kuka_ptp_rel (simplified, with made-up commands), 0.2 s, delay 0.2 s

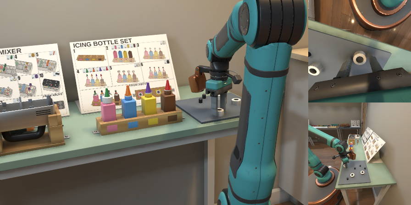R joints 41 -19 131 0 68 -48, 343 -241 28, 0 0 -100, -12 99 0, 48. Camera -494 848 506, 70 -64 -31, -68 -73 -4

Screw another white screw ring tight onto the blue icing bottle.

PTP_REL {A1 0.08, A2 0.04, A3 -0.01, A4 0.01, A5 -0.03, A6 -0.09}
GRIP(12.1)
